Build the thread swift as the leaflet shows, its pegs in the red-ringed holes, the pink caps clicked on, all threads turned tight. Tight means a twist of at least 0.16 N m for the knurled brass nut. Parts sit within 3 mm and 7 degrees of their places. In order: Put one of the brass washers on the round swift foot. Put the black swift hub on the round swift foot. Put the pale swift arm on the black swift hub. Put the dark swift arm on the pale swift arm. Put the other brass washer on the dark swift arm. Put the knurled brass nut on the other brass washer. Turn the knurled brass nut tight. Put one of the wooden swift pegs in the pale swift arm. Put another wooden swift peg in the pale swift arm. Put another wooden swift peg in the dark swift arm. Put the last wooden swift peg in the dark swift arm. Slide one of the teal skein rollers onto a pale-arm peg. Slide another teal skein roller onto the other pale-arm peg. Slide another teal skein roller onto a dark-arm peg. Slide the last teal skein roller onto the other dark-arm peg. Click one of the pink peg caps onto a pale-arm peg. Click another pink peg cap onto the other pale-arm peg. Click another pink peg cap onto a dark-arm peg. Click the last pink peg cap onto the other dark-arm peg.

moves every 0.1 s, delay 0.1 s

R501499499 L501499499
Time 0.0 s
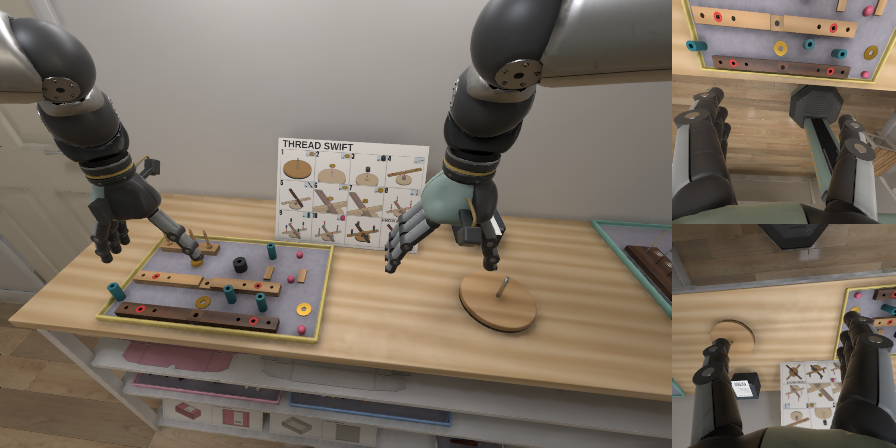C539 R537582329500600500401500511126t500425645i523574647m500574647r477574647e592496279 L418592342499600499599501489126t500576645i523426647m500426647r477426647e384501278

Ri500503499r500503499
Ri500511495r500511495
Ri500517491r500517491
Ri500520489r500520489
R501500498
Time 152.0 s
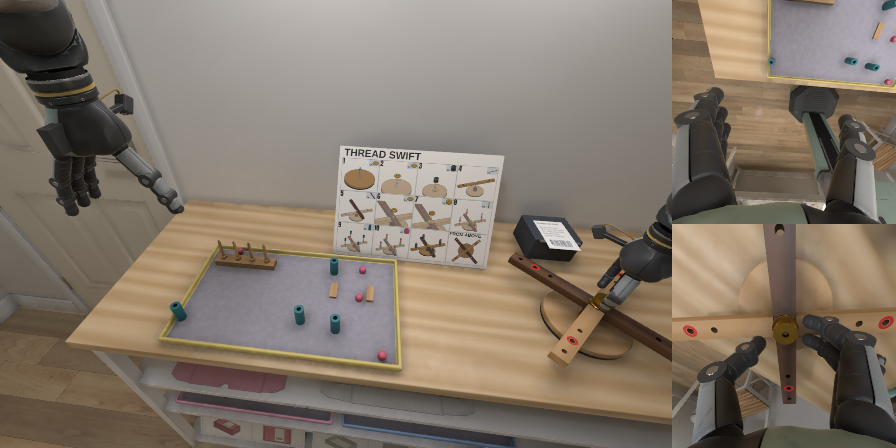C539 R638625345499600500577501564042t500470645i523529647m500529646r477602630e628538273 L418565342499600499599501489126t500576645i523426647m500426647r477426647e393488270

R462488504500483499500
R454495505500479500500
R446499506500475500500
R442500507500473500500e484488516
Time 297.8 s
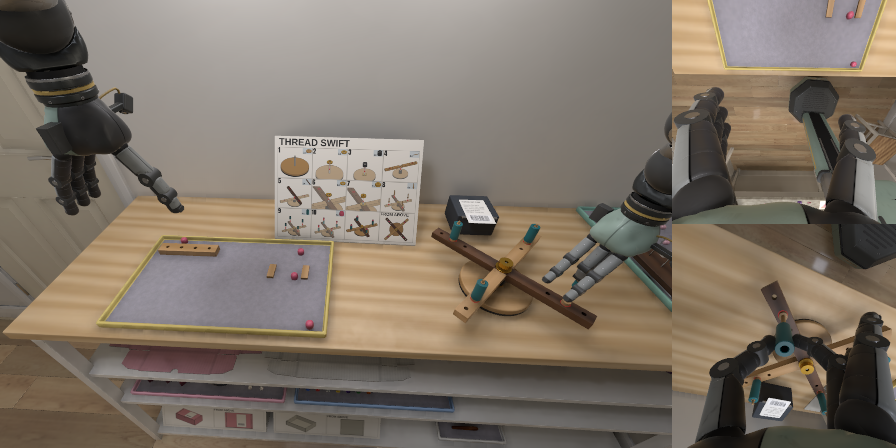C539 R620612347497600501408498462015t500483644i523588640m500516646r477584643e623525273 L418565342499600499599501489126t500576645i523426647m500426647r477426647e394488270

hold
hold
hold
R500508499
R500517499
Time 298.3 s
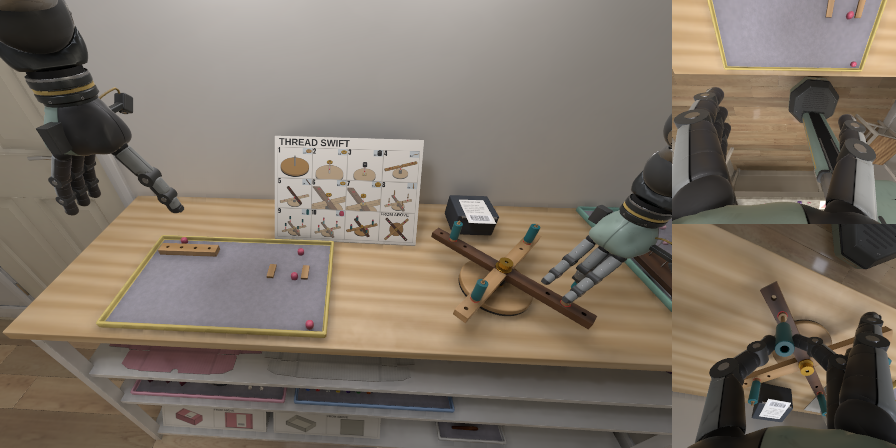C539 R620612346497600501408498462015t500483644i523588640m500516646r477584643e624525272 L418565342499600499599501489126t500576645i523426647m500426647r477426647e394488270

R500519499
R499516499
R499511499
R500507499
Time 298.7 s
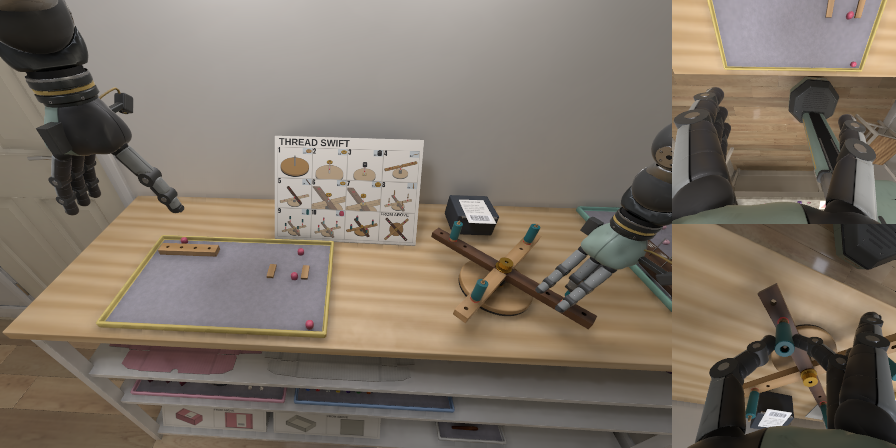C539 R620620346497600501408498462015t500483644i523588640m500516646r477584643e624529273 L418565342499600499599501489126t500576645i523426647m500426647r477426647e394488270

hold
R499500498
hold
hold
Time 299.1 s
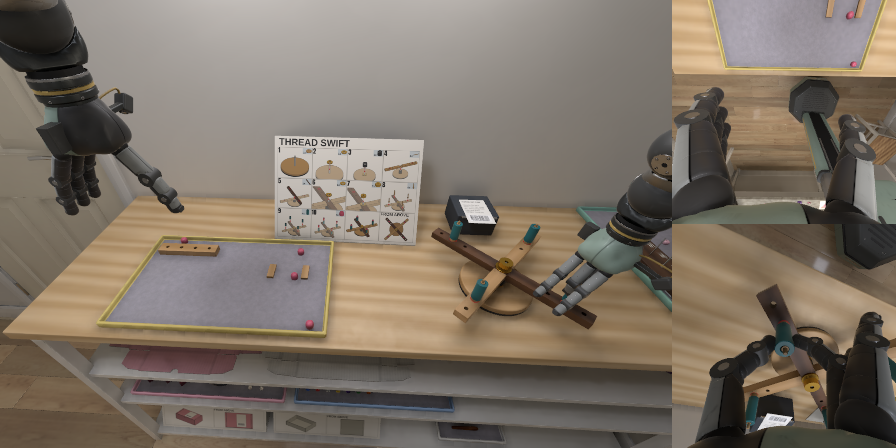C539 R620622346497600501408498462015t500483644i523588640m500516646r477584643e625530274 L418565342499600499599501489126t500576645i523426647m500426647r477426647e394488270

R500500499t500510496i500501500m500484493r500504498
Rt500503499m500494498r500501499
R500500499t500499500m500501500r500499500
Rr500499501
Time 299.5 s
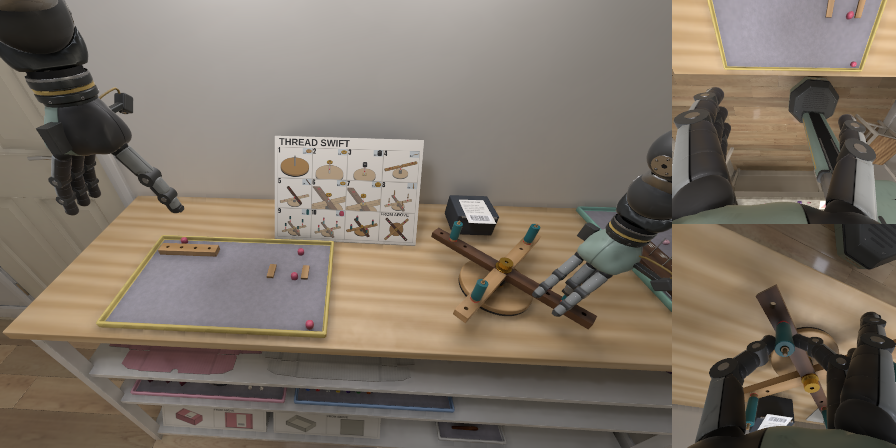C539 R620623346497600501408498462017t500482644i523588640m500517646r477585642e625530274 L418565342499600499599501489126t500576645i523426647m500426647r477426647e394488270

Rt500499500
R499498499t500499500m500501500
R498489501t500496500i500501500m500503500r500502499
R496480505500501500500t500493500i500506496m500507500r500508495e491489506
R491481513500503500500i500509493m500506500r500509494
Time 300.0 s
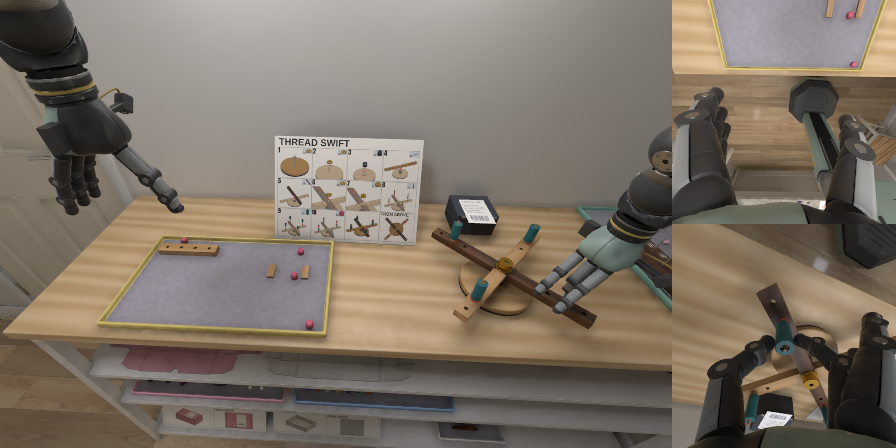C539 R620620347497600501408498462022t500479645i523590640m500520646r477586642e624529274 L418565342499600499599501489126t500576645i523426647m500426647r477426647e393488270

R485487521500506500500i500508494m500504500r500512491
R475495525499509499500i500507494
R466499525499512499500i500506495r500505496
R456501523500517499500r500504497
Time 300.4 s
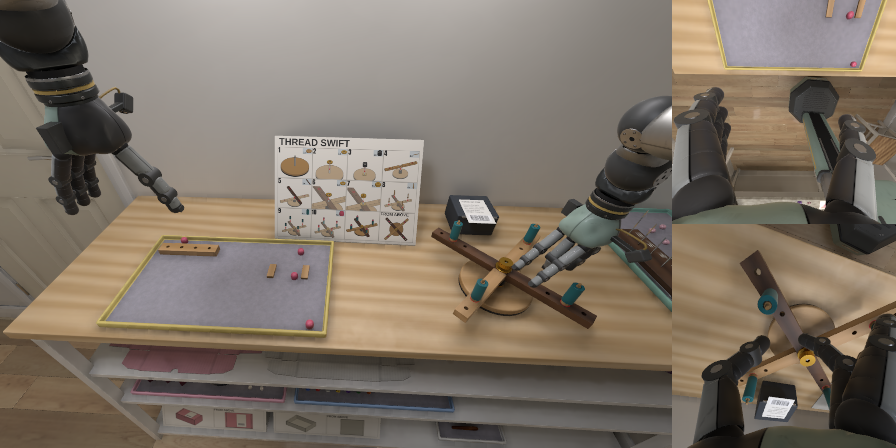C539 R612615357498600500404498472033t500474645i523599633m500524646r477595635e617527282 L418565342499600499599501489126t500576645i523426647m500426647r477426647e394488270

R448501520500520499500i500504496r500504497
R445502519500520499500
R446502519500520499500i500503497r500504496e465505527
R454502516500517500500r500504496e466502523
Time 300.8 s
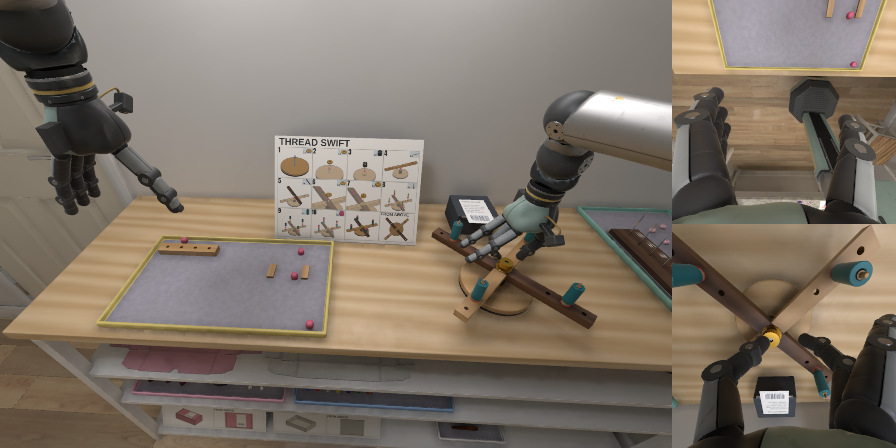C539 R589617366499600500400499502033t500474645i523599632m500524646r477598633e606529293 L418565342499600499599501489126t500576645i523426647m500426647r477426647e394488270

R463501513500514500500e470500517
R475501508500510500500e477500512
R485500504500506500500i500504496r500506494
R494500501
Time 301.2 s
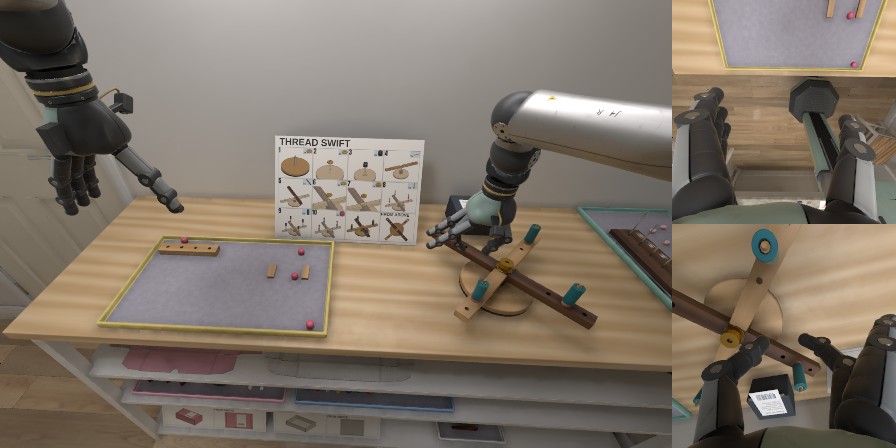C539 R575618372500600500402500521033t500474645i523600632m500525646r477598633e593529300 L418565342499600499599500489126t500576645i523426647m500426647r477426647e394488270

hold
Rr500504496
hold
hold
hold
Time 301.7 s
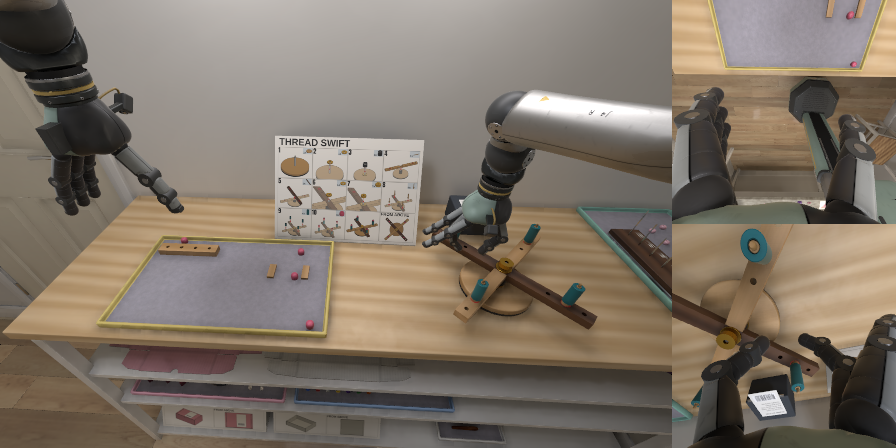C539 R574618372500600500402500522033t500474645i523600632m500525646r477598633e592529301 L418565342499600499599500489126t500576645i523426647m500426647r477426647e394488270

R501499498
R502499498r500504496
hold
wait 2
Rr500504496 B503502504
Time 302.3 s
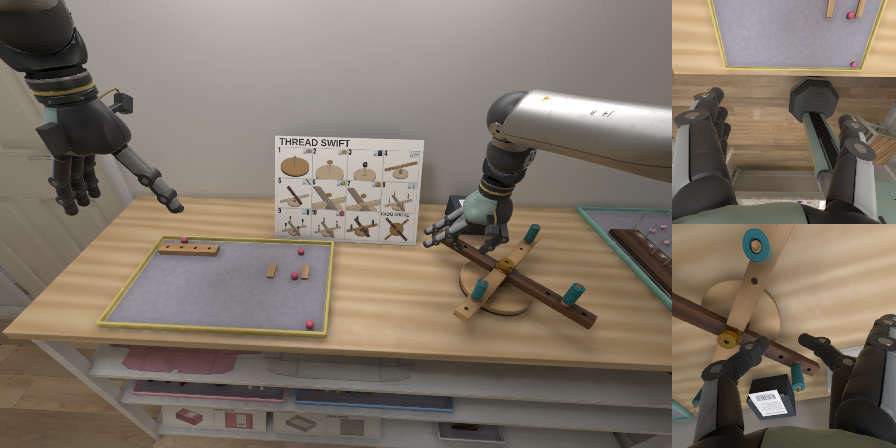C539 R574618372500600500402500522033t500474645i523600632m500525646r477598633e592529301 L418565342499600499599500489126t500576645i523426647m500426647r477426647e394488270

B510506517
B519513533
B528519549
Rr500504496 B534523558
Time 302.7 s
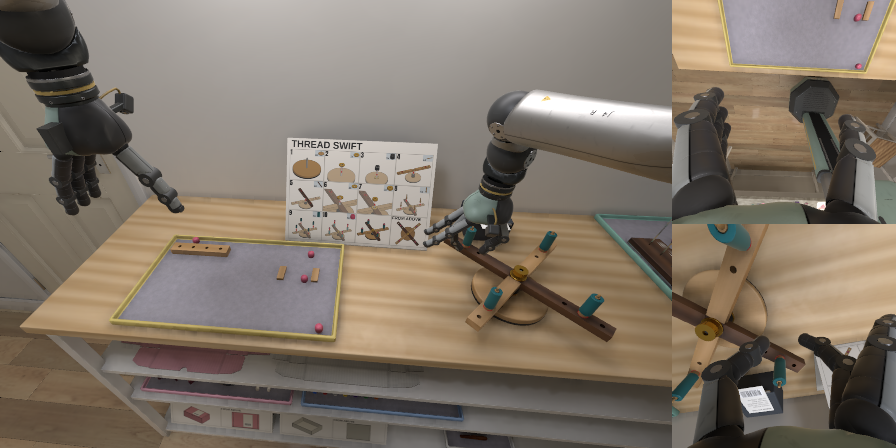C539 R573618373499600500402499522033t500474645i523600632m500525646r477598633e590529303 L418564343499600500599501489126t500576645i523426647m500426647r477426647e392488272

B536526564
B535525562
B531522555
Rr500504496 B525517544
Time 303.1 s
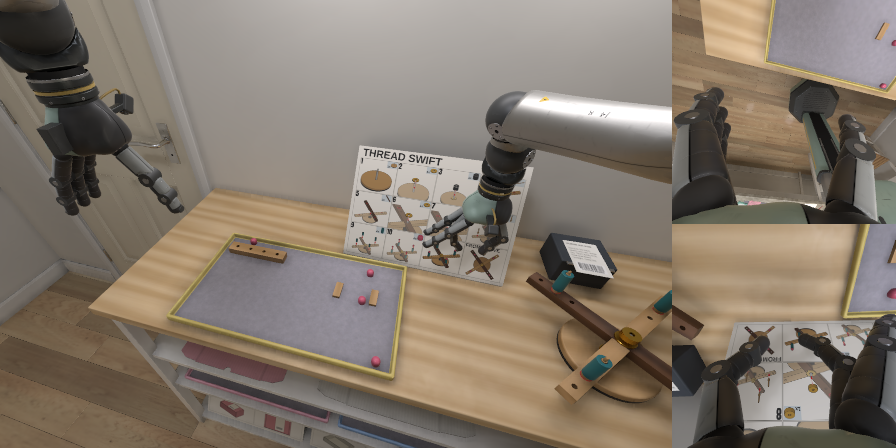C539 R574618372500600499402500522033t500474645i523600632m500525646r477598634e592529299 L418566342500600499599500489126t500576645i523426647m500426647r477426647e394488268

B515511529
B506504512
hold
hold
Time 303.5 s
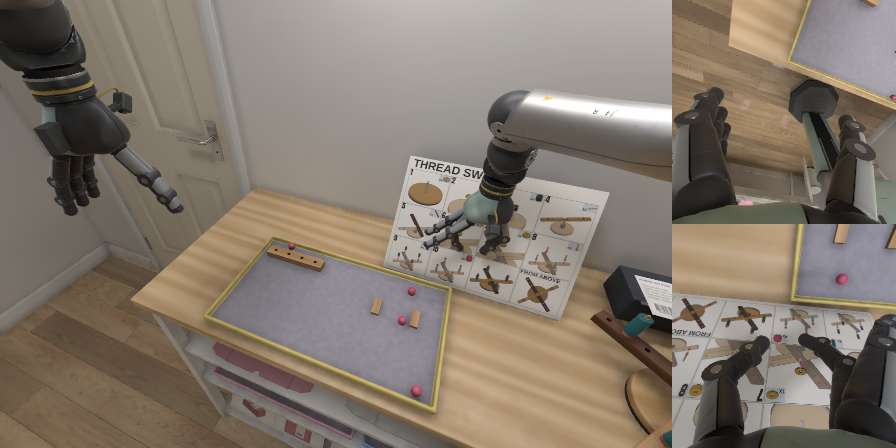C539 R575618371500600499402500522033t500474645i523600632m500525646r477597634e594529299 L419565341500600499599500489126t500576645i523426647m500426647r477426647e395488268

Rr500504496
hold
hold
hold
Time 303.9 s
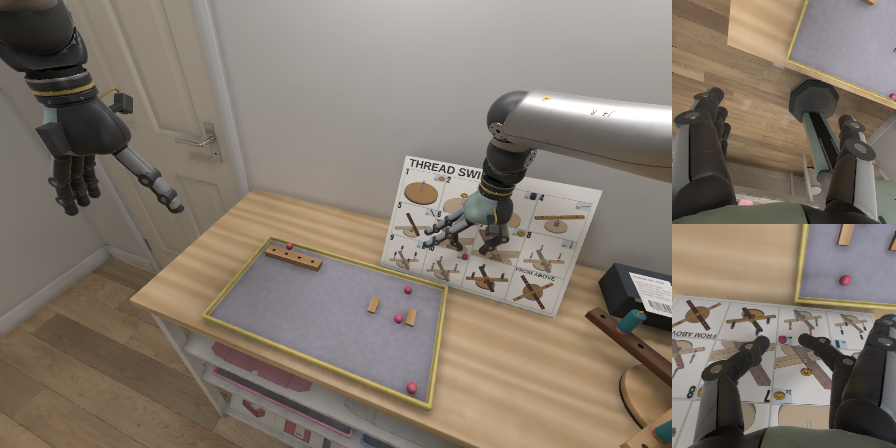C539 R574618372500600500402500522033t500474645i523600632m500525646r477597634e591529301 L418565342499600499599501489126t500576645i523426647m500426647r477426647e393488270

Rr500504497
hold
hold
R489506497t500501500i500503497m500498500r500504496
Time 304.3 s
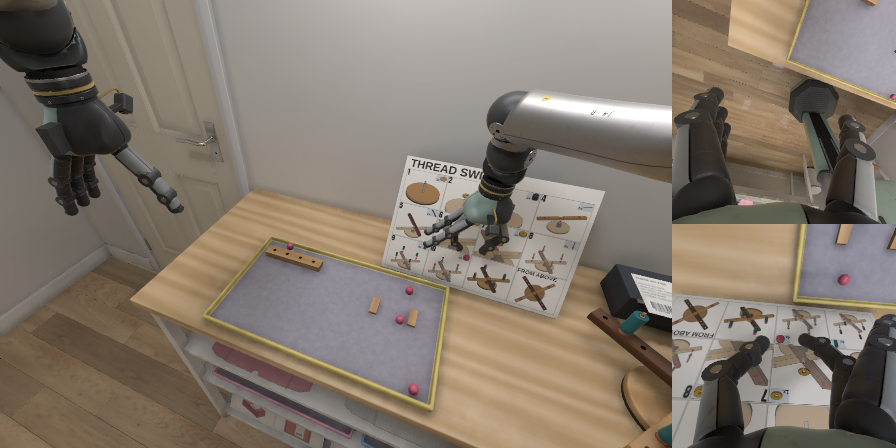C539 R574618372500600500402500522033t500474645i523600632m500525646r477598633e592529301 L418565342499600499599500489126t500576645i523426647m500426647r477426647e394488270

R475514495i500503498m500497500
R462522493t500506499i500501499m500490498r500501499
R454527491t500502500i500503497m500499500r500503497
R453527491t500505499i500501499m500493498r500503497
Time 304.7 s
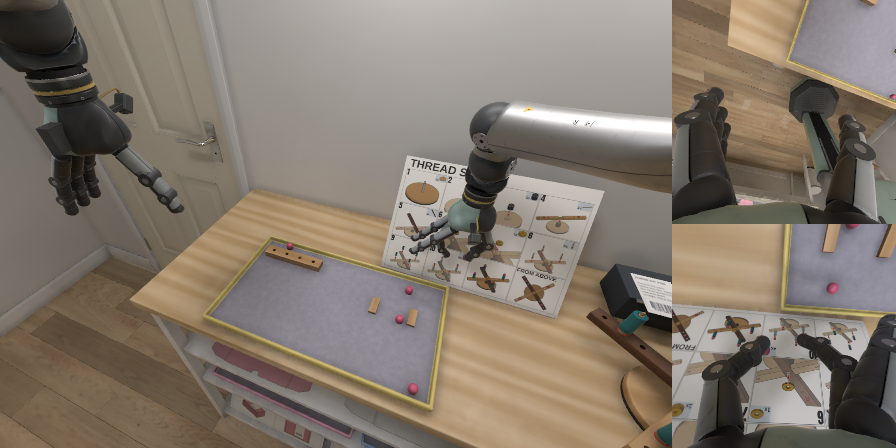C539 R564624370500600500402500522029t500475645i523601631m500521646r477599633e590532303 L418565342499600499599500489126t500576645i523426647m500426647r477426647e394488270

R458524491t500499501i500502498m500503501r500504496
R467521493i500501499m500503501
R478517495r500504496
R489514497t500499500r500506494
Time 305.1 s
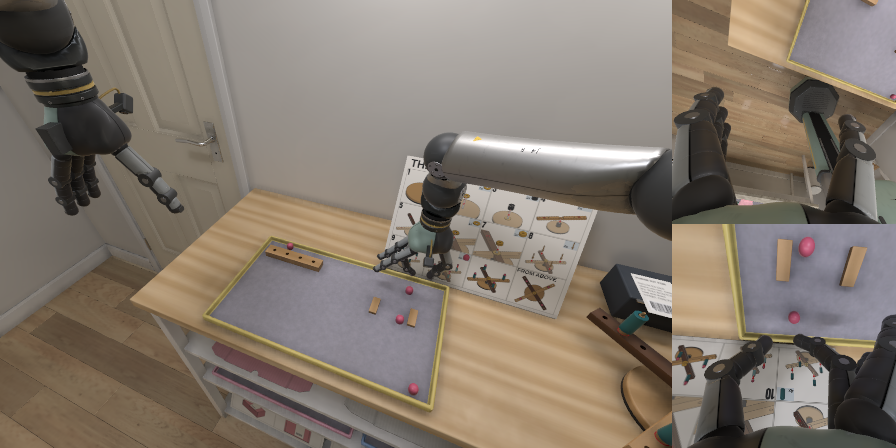C539 R546635367500600500402500522025t500477645i523602629m500520646r477598633e583539307 L418565342500600499599500489126t500576645i523426647m500426647r477426647e394488270

R497512498500499500500e495505502
R500507498
Rr500504496
hold
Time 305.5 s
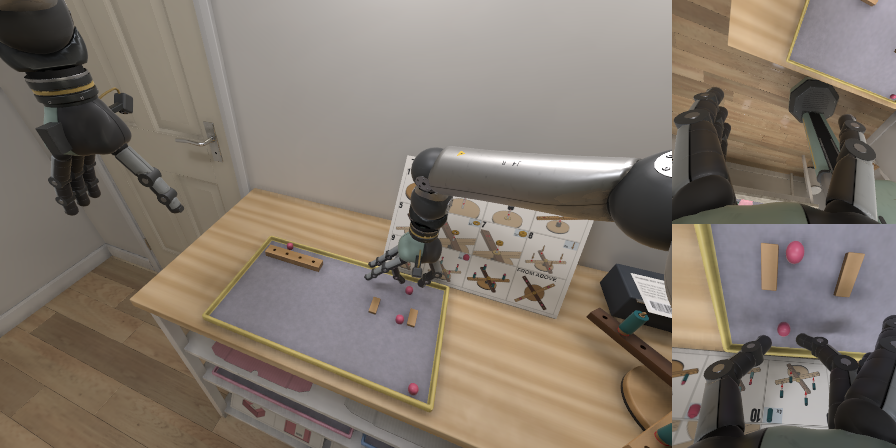C539 R542640367500600500402500521028t500476645i523603629m500522647r477599632e581541308 L418565342500600499599500489126t500576645i523426647m500426647r477426647e394488270

hold
R501507500
R501514501501500500500
R501515501r500504496
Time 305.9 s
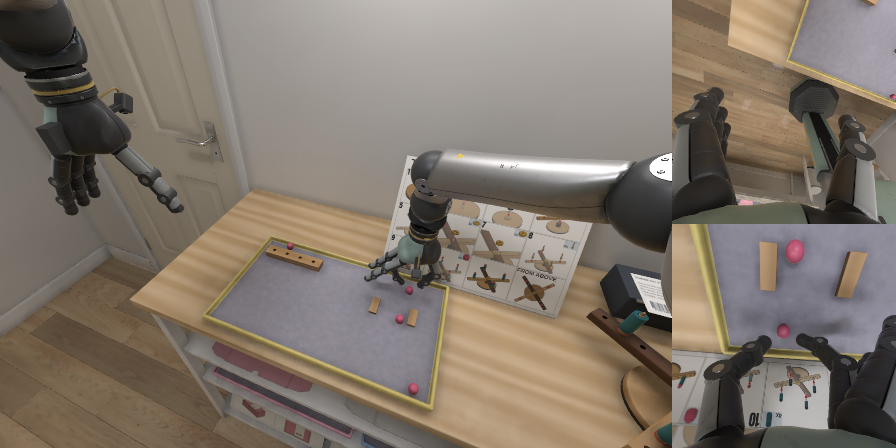C539 R542642367500600500402500521028t500476645i523603629m500522647r477598633e581542308 L418565342500600499599500489126t500576645i523426647m500426647r477426647e394488270

R501511499
hold
R501500498
Rr500504496
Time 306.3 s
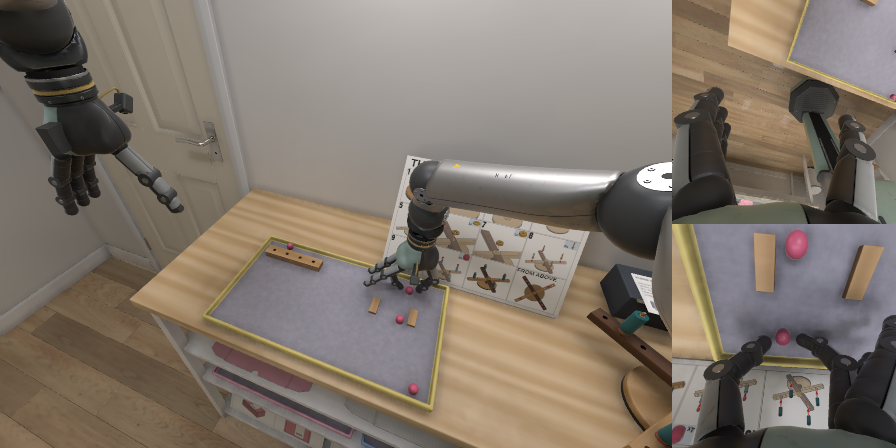C539 R542646367500600500402500521028t500476645i523603629m500522647r477598633e580545309 L418565342499600499599500489126t500576645i523426647m500426647r477426647e394488270

hold
R501500499t500501500m500498500
R501501499t500505500m500495500
R501501498
Rm500495500
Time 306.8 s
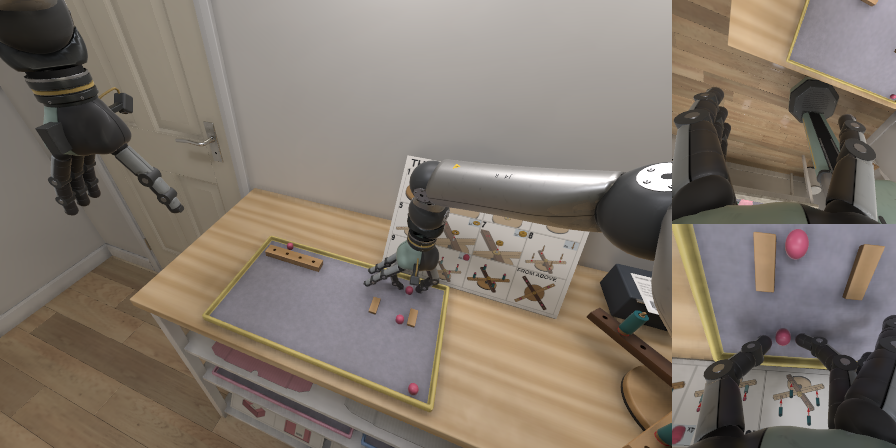C539 R542647367500600500402500521026t500477645i523603629m500520647r477598633e580545309 L418565342500600499599500489126t500576645i523426647m500426647r477426647e394488270

Rt500505500m500495500
Rt500505500m500495500
Rm500495500
Rt500501500m500497499
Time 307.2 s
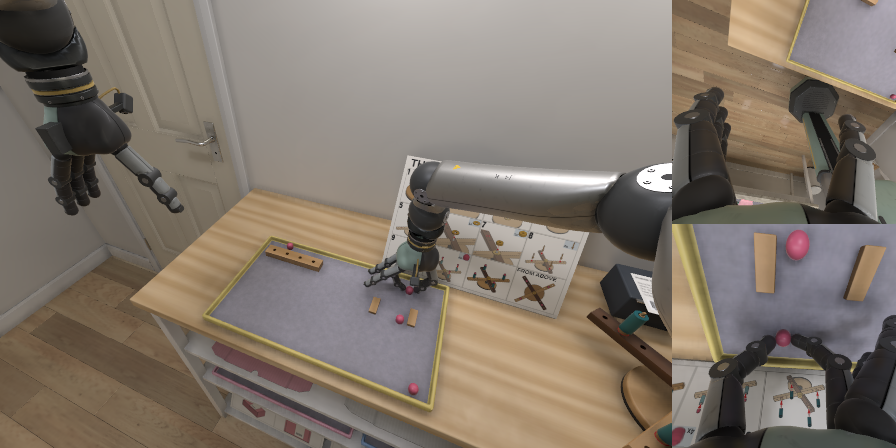C539 R543647367500600500402500521016t500482645i523603629m500515647r477598633e580545309 L418565342500600499599500489126t500576645i523426647m500426647r477426647e394488270

Rt500505498i500497503m500491496r500503497
Rt500509496i500494505m500485493r500499501
R501499499t500510496m500484493r500496503
R501491499t500511496i500494505r500495504
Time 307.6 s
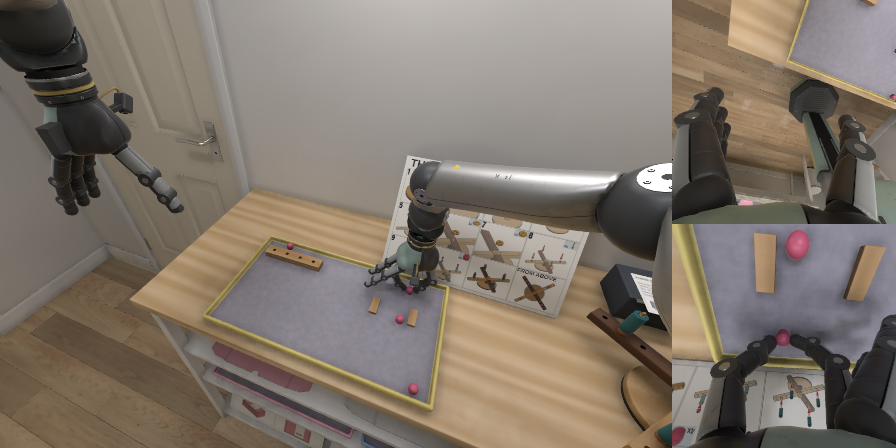C539 R543647367500600500402500521013t500483645i523601631m500513646r477597634e580545309 L418565342500600499599500489126t500576645i523426647m500426647r477426647e394488270

R504482498i500494505r500495504
R512480497500498501500i500493505r500494504
R522482496500495501500r500496503
R536480495500493500500i500495504
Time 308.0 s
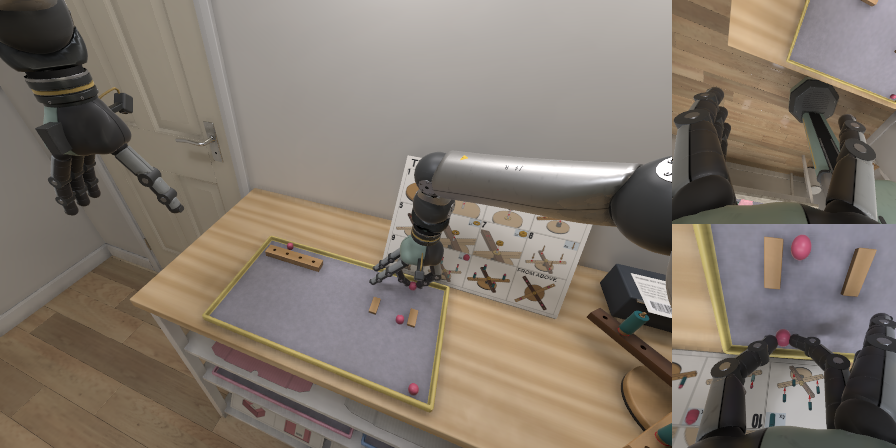C539 R545641367500600500402500520012t500484645i523594637m500513646r477591638e583542308 L418565342500600499599500489126t500576645i523426647m500426647r477426647e394488270

R547475495500491500500i500493504r500497501e525480486
R553472494500489500500r500499500
R555471493500489500500
R555472493500489500500i500496502r500496502
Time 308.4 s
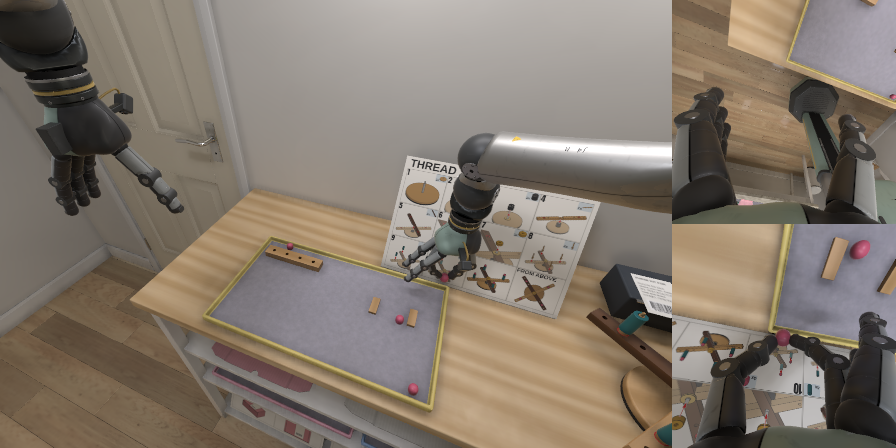C539 R564631365500600501400500506012t500484645i523586642m500513646r477587641e595534301 L418565342500600499599500489126t500576645i523426647m500426647r477426647e394488270

R555472494500489500500i500496502r500494504
R554471494500489500500
R555471494499489500500e510483485
R554472494500489499500i500497501r500499500
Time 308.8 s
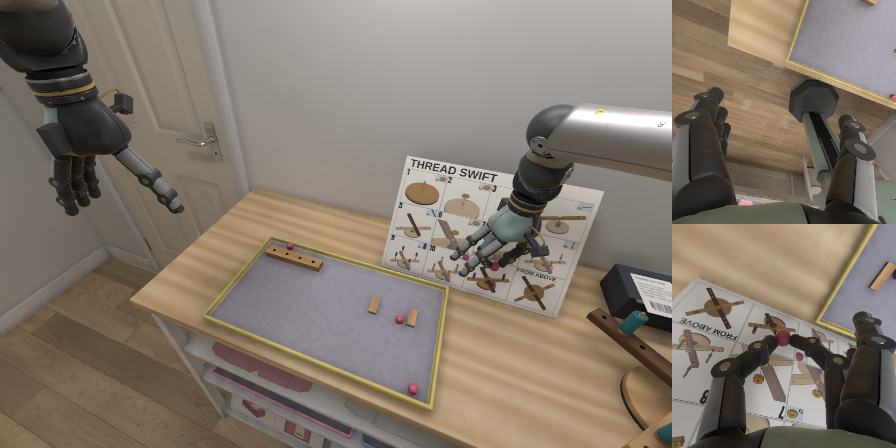C539 R588619363499600501401499489012t500484645i523581644m500513646r477583643e606527292 L418565342500600499599500489126t500576645i523426647m500426647r477426647e394488270

R552472494500489499500r500502499
R544476494500491500500
R535481496500493500500i500499500r500499500
R525487497500495499500r500500499
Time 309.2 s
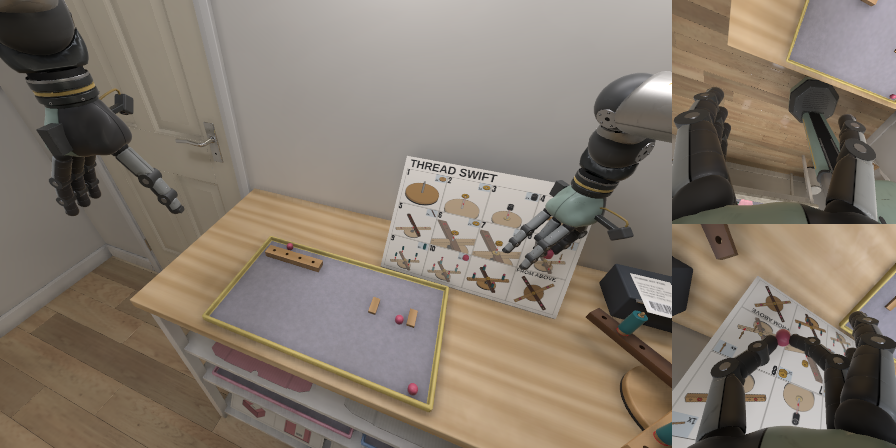C539 R610607361499600501404499474012t500484645i523578645m500513646r477584643e609521286 L418565342499600499599500489126t500576645i523426647m500426647r477426647e393488270

R514491498500497499500
R506495498r500498501
Rr500495502
hold
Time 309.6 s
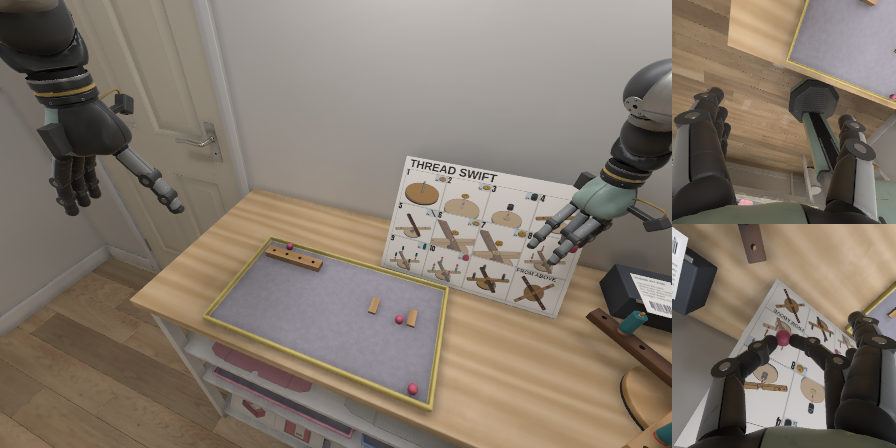C539 R618603360499600500405499469012t500484645i523578645m500513646r477583643e609520286 L418565342499600499599501489126t500576645i523426647m500426647r477426647e393488270

hold
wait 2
R498500499
hold
hold
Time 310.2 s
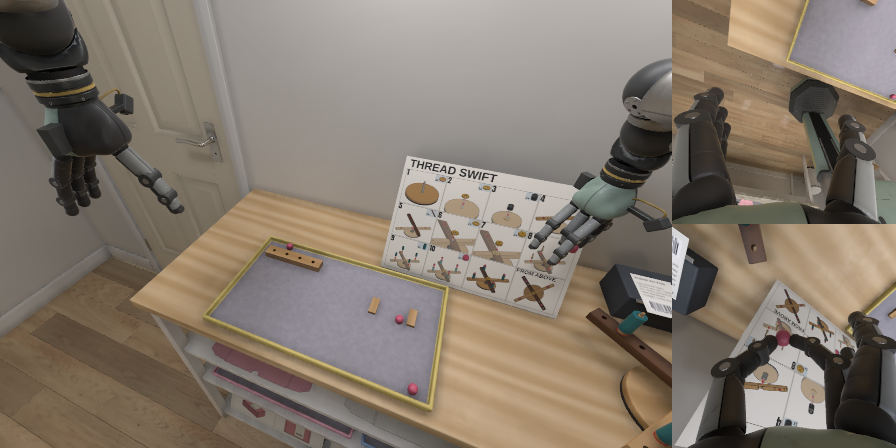C539 R618604360499600500405500469012t500484645i523578645m500513646r477578645e609520286 L418565342499600499599501489126t500576645i523426647m500426647r477426647e393488270

hold
R500500498 B500496496
B498485483
B495469467
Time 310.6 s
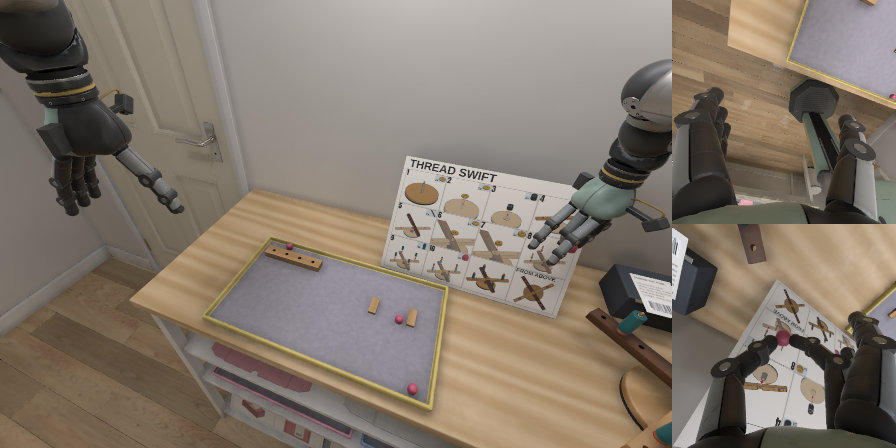C539 R618604360500600500405500469012t500484645i523578645m500513646r477578645e610520286 L418566342500600499599500489126t500576645i523426647m500426647r477426647e394488270

B493456454
B492449445
B491449444
B492454450
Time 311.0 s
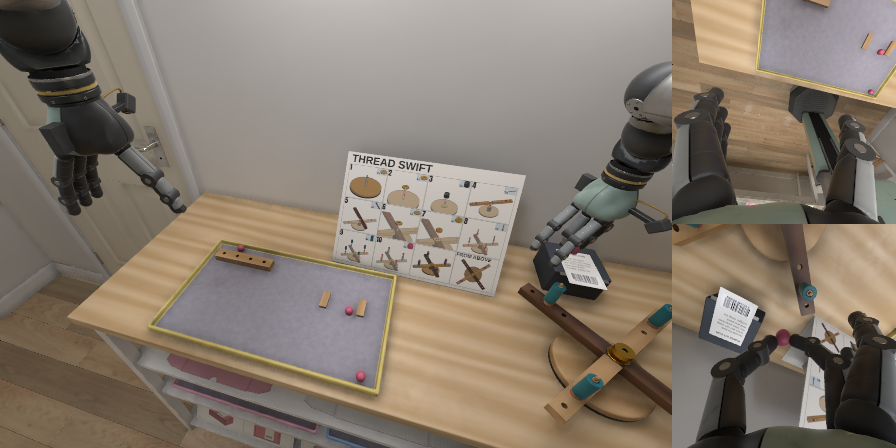C539 R619604360500600500405500469012t500484645i523578645m500513646r477578645e610520285 L419565342499600499599500489126t500576645i523426647m500426647r477426647e395487269

B494465462
B497480478
hold
hold
